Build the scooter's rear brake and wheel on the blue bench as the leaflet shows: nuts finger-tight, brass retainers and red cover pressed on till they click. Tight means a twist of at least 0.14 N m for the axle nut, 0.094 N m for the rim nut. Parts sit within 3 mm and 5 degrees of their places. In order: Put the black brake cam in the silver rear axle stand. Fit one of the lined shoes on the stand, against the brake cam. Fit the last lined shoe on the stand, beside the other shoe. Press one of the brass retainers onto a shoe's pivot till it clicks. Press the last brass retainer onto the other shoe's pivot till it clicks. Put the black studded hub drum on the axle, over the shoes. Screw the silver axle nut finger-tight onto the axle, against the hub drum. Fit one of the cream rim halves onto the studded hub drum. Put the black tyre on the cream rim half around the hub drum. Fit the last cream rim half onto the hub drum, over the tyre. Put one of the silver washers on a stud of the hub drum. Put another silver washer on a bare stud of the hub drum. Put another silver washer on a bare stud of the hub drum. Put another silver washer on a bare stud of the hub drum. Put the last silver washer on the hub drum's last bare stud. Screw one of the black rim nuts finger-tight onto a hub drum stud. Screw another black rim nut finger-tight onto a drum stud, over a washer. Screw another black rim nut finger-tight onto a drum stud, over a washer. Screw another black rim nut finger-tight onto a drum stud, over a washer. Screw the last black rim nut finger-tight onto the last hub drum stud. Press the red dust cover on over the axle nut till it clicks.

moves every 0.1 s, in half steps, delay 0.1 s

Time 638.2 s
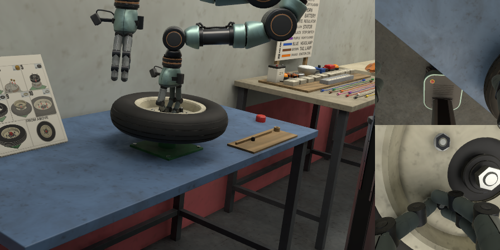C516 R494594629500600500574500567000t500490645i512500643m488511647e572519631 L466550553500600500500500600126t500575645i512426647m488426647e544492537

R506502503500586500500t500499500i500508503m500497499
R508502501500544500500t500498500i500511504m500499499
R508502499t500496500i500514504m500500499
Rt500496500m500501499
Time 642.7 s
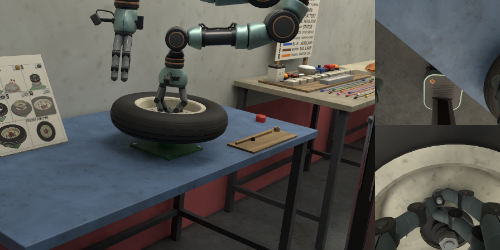C516 R496595631500600500403500524000t500490645i512513647m488501643e575520632 L466550553500600500500500600126t500575645i512426647m488426647e544491537

R504498498500534500500t500517492i500482492m500494497
R502498500500530500500t500519490i500480491m500493496
R502498502500520500500t500521489i500478490m500492496
Rt500521488i500478489m500492495
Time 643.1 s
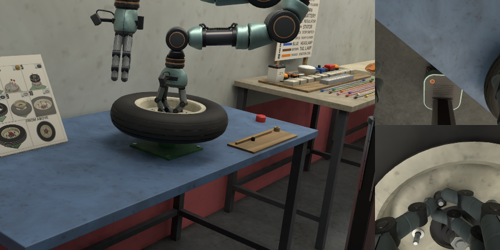C516 R496595630500600499410500543000t500492645i512512647m488498642e575520632 L466550553500600500500500600126t500575645i512426647m488426647e544491537

Rt500522488m500492496
R501498508502500500500i500479490
hold
R501496508
Rt500516491i500484493m500495497
Rt500506497i500495498m500498499
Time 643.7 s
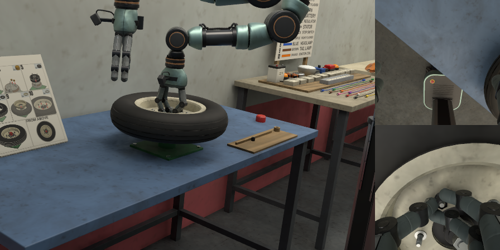C516 R496595629500600499410500544000t500492644i512510646m488496641e575520632 L466550553500600500500500600126t500575645i512426647m488426647e544491537

R499498508t500499500i500501500m500501500
R501498506t500498500i500503500m500502500
R501498506t500497500i500504500m500504501
Rt500497500i500504500m500505501
Ri500503500
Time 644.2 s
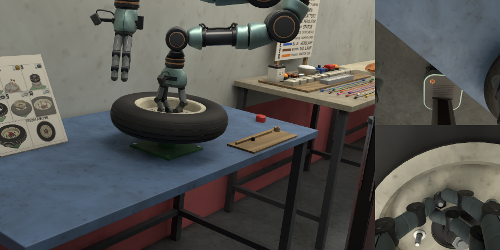C516 R496595630500600500410500544000t500488645i512514646m488498641e575520632 L466550553500600500500500600126t500575645i512426647m488426647e544491537

Rt500499499
Rt500500499m500501500
Ri500499500
Ri500497500
hold
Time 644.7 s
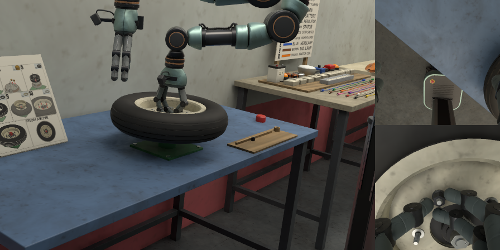C516 R496595630500600500410500544004t500487644i512515647m488501642e575520632 L466550553500600500500500600126t500575645i512426647m488426647e544492538

hold
Ri500498499
Ri500498499
hold
Ri500497499
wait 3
Ri500497499
Ri500496499
hold
hold
R502492502500472500500t500499501i500497499m500508502
R500486504500446500500t500498501i500498499m500511503
R500486504500434500500t500498501m500511504
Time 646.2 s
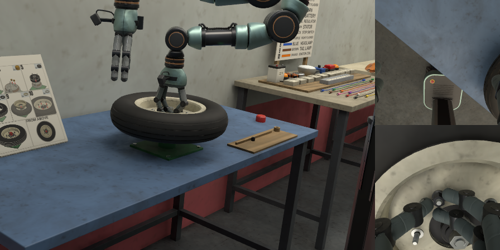C516 R496594630500600500405500532006t500486645i512514646m488504643e575520632 L466550553500600500500500600126t500575645i512426647m488426647e544492537

R500494502500438500500i500499499m500508503
R500504502500458500500
R500510500t500499500i500501500m500503501
Ri500502501
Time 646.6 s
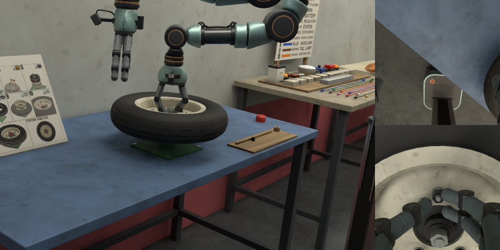C516 R495594631500600500400500497011t500485645i512513645m488513646e574519633 L466550553500600500500500600126t500575645i512426647m488426647e544492537

R502502498500500500500
hold
hold
hold
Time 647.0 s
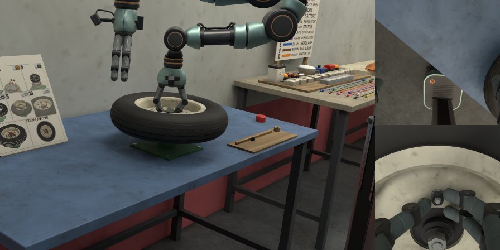C516 R495595631500600500400500497013t500484645i512515646m488515646e574519633 L466550553500600500500500600126t500575645i512426647m488426647e544492537

R502498498500500502500t500504500i500496500m500496500
hold
Rt500504500i500495500m500495500
Ri500501500m500495500
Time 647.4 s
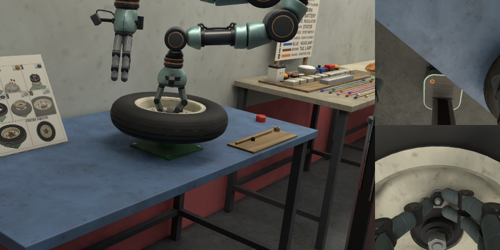C516 R495595631499600500400499497008t500487646i512512647m488511646e574520632 L466550553500600500500500600126t500575645i512426647m488426647e544492537

Rt500499500i500501500m500495500
Rm500495500
Rt500501500i500498500m500500499
Rt500511496i500491497m500494497
Rt500520491i500484494m500488494
